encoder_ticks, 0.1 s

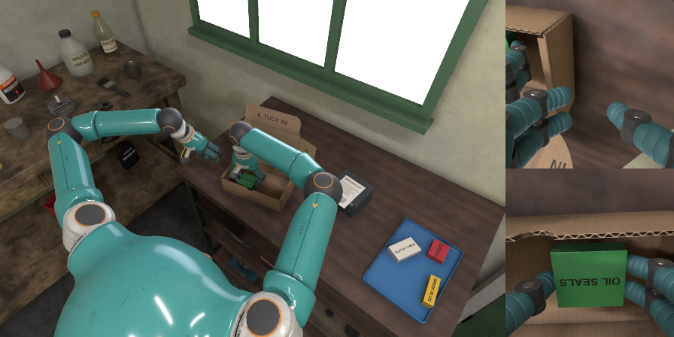R joints 117 27 -78 78 90 -85 -16, 528 69 875, 9 1 -100, -3 100 1, 50, tips 0 -34 145, 12 34 146, -12 33 146. L joints 96 85 -61 121 86 -68 -24, 521 207 933, 37 -22 -90, -1 97 -24, 27, tips 0 23 145, 12 -22 147, -12 -22 147. Torso joints 397. Base. Camera -66 -305 1735, 57 34 -75, 47 -88 -4
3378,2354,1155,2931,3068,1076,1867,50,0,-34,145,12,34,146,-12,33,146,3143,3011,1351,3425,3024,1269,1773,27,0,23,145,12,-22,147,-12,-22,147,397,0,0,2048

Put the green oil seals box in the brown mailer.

3351,2345,1144,2931,3044,1098,1870,35,0,-25,144,12,27,145,-12,26,145,3143,3011,1351,3425,3024,1269,1773,28,0,23,145,12,-22,147,-12,-22,147,397,0,0,2048
